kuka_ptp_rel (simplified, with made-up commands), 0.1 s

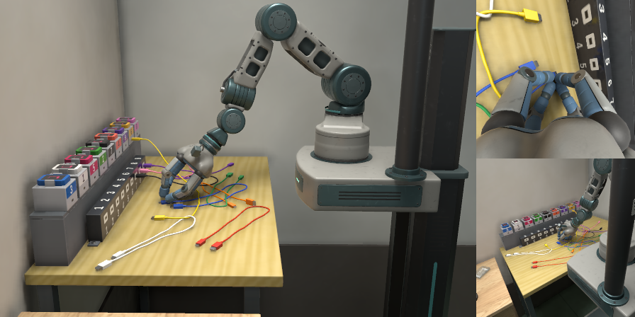R joints 100 -112 43 119 -10 -25 65, 515 -3 23, 64 30 -71, 55 -83 14, 9, tips 0 -16 157, 11 0 158, 0 12 158, -13 0 158. Torso joints 590. Base. Camera 267 1257 479, 5 -96 -27, -100 -5 0

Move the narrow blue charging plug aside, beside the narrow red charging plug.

PTP_REL {A1 0.01, A2 0.01, A3 -0.18, A4 0.06, A5 0.00, A6 0.11, A7 0.01}
GRIP(0.0)
SET_middle({middle_x 0.0, middle_y -2.3, middle_z -0.3})
